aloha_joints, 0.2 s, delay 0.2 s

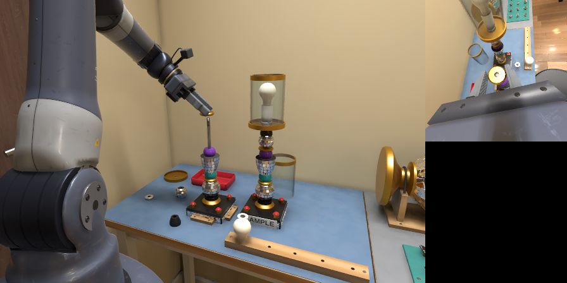R joints -22 26 82 -47 78 -75, 527 17 326, 25 -67 -70, -94 -34 -1, 41. Torso joints 461. Base. Camera -122 -348 458, 84 45 -29, 46 -89 -4
[-0.381, 0.456, 1.432, -0.813, 1.368, -1.314, 0.37, 0.461, 0.000, 0.000, 0.000]

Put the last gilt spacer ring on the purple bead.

[-0.377, 0.466, 1.442, -0.818, 1.351, -1.301, 0.31, 0.461, 0.000, 0.000, 0.000]
